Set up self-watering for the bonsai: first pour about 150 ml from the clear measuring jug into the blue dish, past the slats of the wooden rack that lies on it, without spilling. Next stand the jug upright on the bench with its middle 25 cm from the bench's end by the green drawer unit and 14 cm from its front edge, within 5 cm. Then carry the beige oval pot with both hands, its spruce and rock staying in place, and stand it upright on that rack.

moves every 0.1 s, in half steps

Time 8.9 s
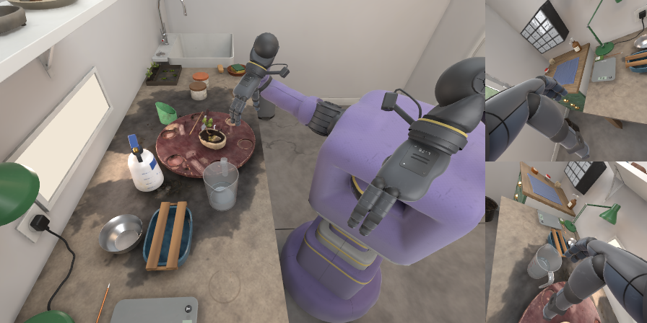C545 R504607410501600501431501427082t517489604i526592607m507592607e523616478 L553581306500600500569500572083t517511604i526408607m507408607e633560288

R503496500 L503498500
R504492502 L504492502e492506497
R506480503e490492493 L506480503e483508491
R506464503499500501500e488480490 L507464505e481500491
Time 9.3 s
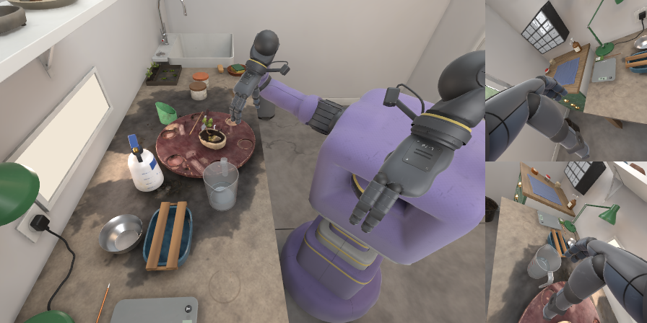C545 R505605411501600501431501427082t517489604i526592607m507592607e522616478 L553579307500600500569500572083t517511604i526408607m507408607e632561288

R506450500e489464491 L506452503499500501500e480492496
R506444500e489452491 L507444502e479488503
R503450500e495454494 L504452499e483486505
R503458500e499460499 L501460499e488482505
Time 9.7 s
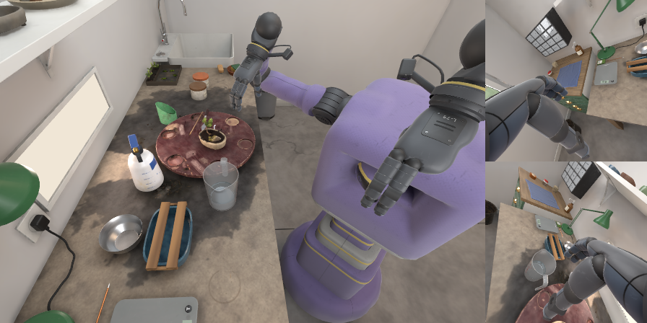C545 R505593411500600500431500427082t517489604i526592607m507592607e520606476 L553567307500600500569501572083t517511604i526408607m507408607e628557288

R503458500e500460500 L503460500e488480505
R503456500e501456501 L503458500e490478507
R503458500e503456503 L503460500e490480507
R501460499e501458501 L501462499e486484508
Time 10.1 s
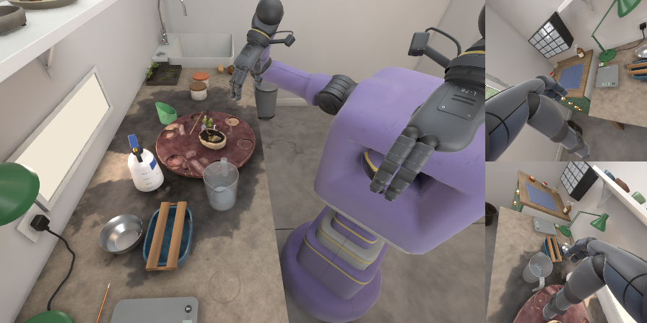C545 R505584411500600500431500427082t517489604i526592607m507592607e520597477 L553558307500600500569501573083t517511604i526408607m507408607e626553289

R501462499e500460500 L500464497e484488506
R501472499e501468501 L503474497501500499500e483494502
R503486497501500501500e500484500 L501488499e483508499
L501498499e489510500
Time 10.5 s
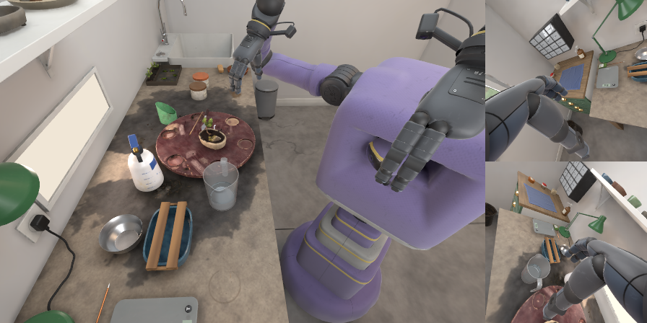C545 R504580410500600500432500427082t517489604i526592607m507592607e521591477 L553554307500600500569500573083t517511604i526408607m507408607e623551290

Le496506501
R503496500
hold
hold
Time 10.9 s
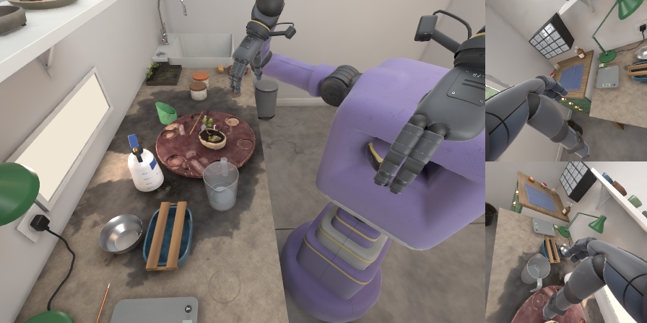C545 R504580410500600501431500427082t517489604i526592607m507592607e520591477 L552554306500600500569500573083t517511604i526408607m507408607e623552290

hold
R503498500499502499500
R503500500499502496500
R503500497499502496500
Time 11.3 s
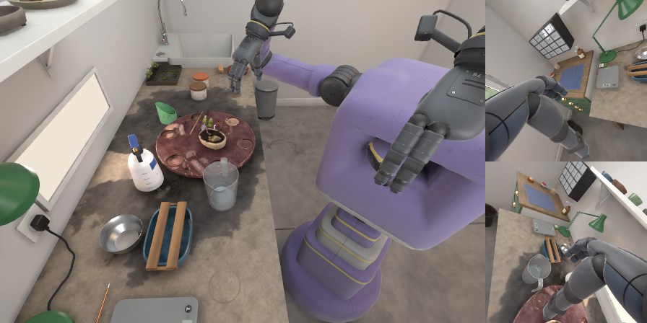C545 R504580410502600500431501428082t517489604i526592607m507592607e520592477 L552554306500600500569500573083t517511604i526408607m507408607e623552290

R503500497499504496500
R503502497499504493500
R502504496498506491500
R502506496498506491500
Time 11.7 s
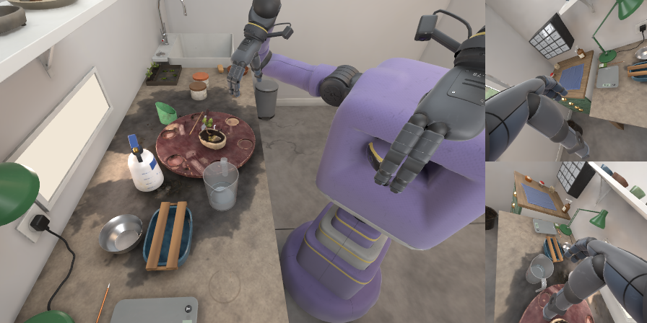C545 R504582409507600498428504431082t517489604i526592607m507592607e520592477 L552554306500600500569500573083t517511604i526408607m507408607e623552290

R503508494498506489500e495506494 Le499498501
R502508493498508489500e493510493
R500508492498510489500e496504496
R502510490498510486500e496506496 L506498500
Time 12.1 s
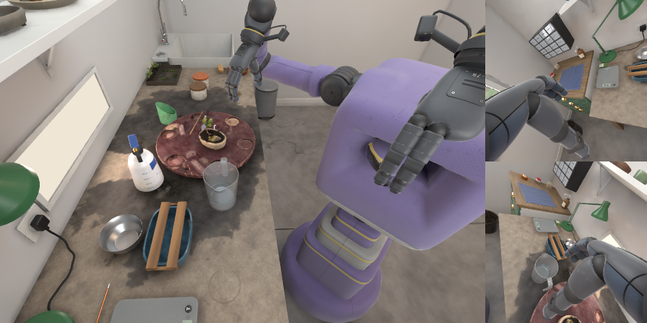C545 R504584407517599496425510435082t517489604i526592607m507592607e519593475 L552554306500600500569500573083t517511604i526408607m507408607e623552290

R502510490496510484500e496508496
R502510490496512484500e496508496
R500514489498512483500e495502491
R501514486499512482500e495504494
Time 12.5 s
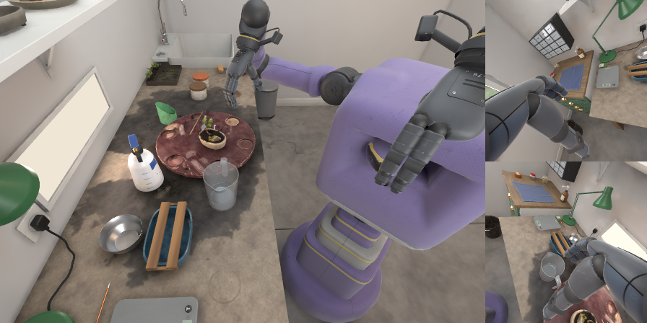C545 R504587405527596492421518441082t517489604i526592607m507592607e518595474 L553554306500600500569500573083t517511604i526408607m507408607e623552290

R502514485498514480500e492506488
R502514485498514480500e493504490
R502516485501514480500e492504488
R504518483501514480500e492506488
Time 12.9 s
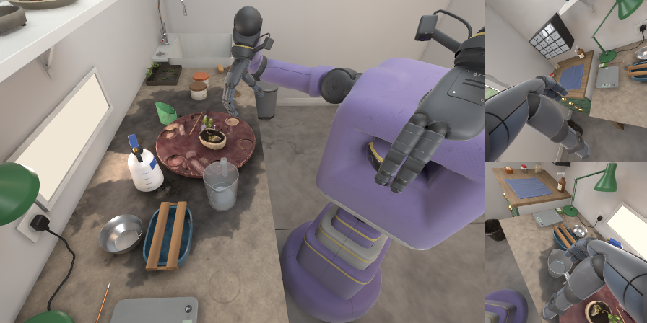C545 R504591401542590488419532450082t517489604i526592607m507592607e517596472 L553554306500600500569500573083t517511604i526408607m507408607e623552290

R504516480501516480500e492504488
R504518480502518479500e492504488
R504518480504518478500e491502487
R504518478504518478500e491504487
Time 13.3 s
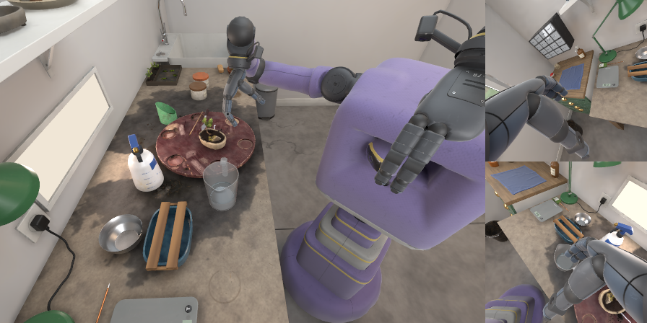C545 R504596396555582484420546462082t517489604i526592607m507592607e515597469 L553554306500600500569500573083t517511604i526408607m507408607e623552290

R504518478505518479500e489500483
R505518479506518480500
R507520478508518479500
R507520478509518481500e487500477
